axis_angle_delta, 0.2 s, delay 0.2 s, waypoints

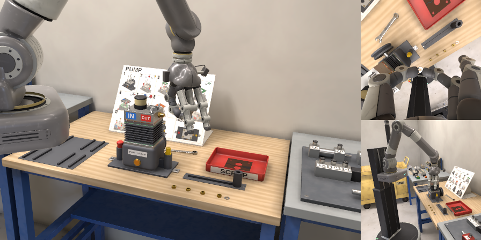R 528 97 987, 1 -1 -100, 13 -99 1, 7, tips 0 -18 158, 30 100 175, 0 13 160, -30 99 175. Base. Camera 46 -879 1354, 42 85 -33, 90 -43 4

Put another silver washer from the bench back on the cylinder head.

position: -1.9 7.6 5.0; rotation: 0.01 0.02 1.00 12.9; gripper: 0.0; thumb: 0.0 0.3 -0.2; index: 0.0 0.0 0.0; middle: 0.0 -0.6 -0.3; ring: 0.0 0.0 0.0
base: 0.0 0.0 0.0
